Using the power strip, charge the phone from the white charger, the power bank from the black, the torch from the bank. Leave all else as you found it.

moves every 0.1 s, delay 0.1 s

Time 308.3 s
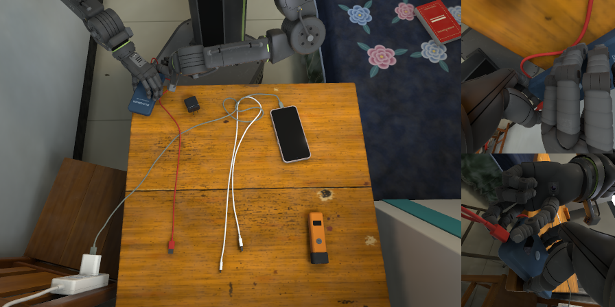C571 R439721371492589456592490463061t506503604i517576605m503578606r489575602l477566591e372677452 L442719389408523531470408477015t513474604i520447605m505447605r491466555l482468549e547682392

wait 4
L501499500
hold
hold
hold
L505501502
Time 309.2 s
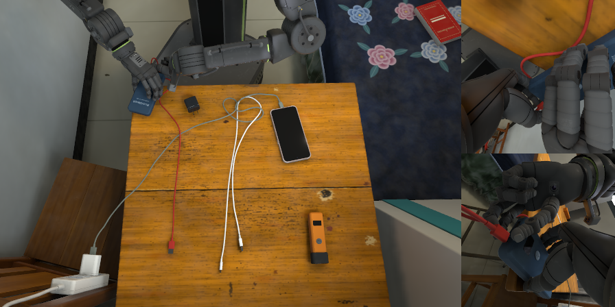C571 R439721371492589456592490463061t506503604i517576605m503578606r489575602l477566591e372677452 L442719389408523531470408477015t513474604i520447605m505447605r491467555l482468550e547682392

L511501504
L518501507m500502499
L524499509m500499500
L527496512
L528493513
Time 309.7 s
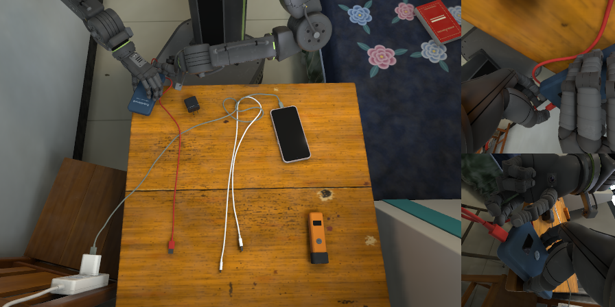C571 R439721371492589456592490463061t506503604i517576605m503578606r489575602l477566591e372677452 L447720391408522531470408477014t513474604i520447605m505448605r491467555l482468550e552680393

L524487512
L519483511
L513483509
L508485507
L505490505
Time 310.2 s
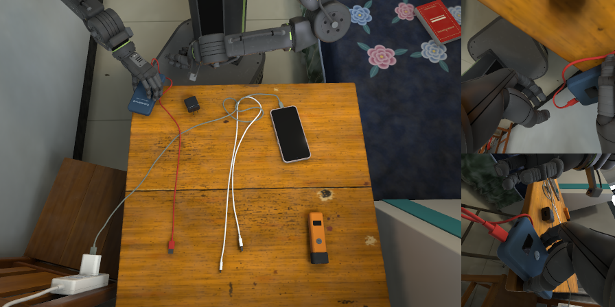C571 R439721371492589456592490463061t506503604i517576605m503578606r489575602l477566591e372677452 L456715395408523531469408477015t513474604i520447605m505447605r491467555l482468550e561674395

hold
hold
hold
hold
Lt500501501i500498501
Lt499509502i499489503m499505497
